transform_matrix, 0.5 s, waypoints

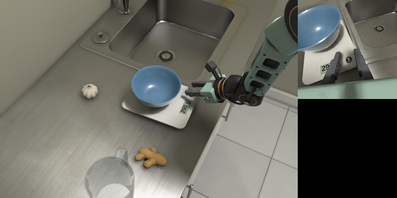R 655 201 42, 65 50 -58, 61 -79 0, 32. Camera 39 526 875, 58 -18 -79, -29 -96 0
matrix: 0.456 0.611 0.647 0.655 0.353 -0.791 0.499 0.201 0.817 0.001 -0.577 0.042; gripper: 0.032

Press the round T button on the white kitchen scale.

matrix: 0.457 0.610 0.647 0.655 0.352 -0.792 0.498 0.201 0.817 0.000 -0.577 0.034; gripper: 0.000
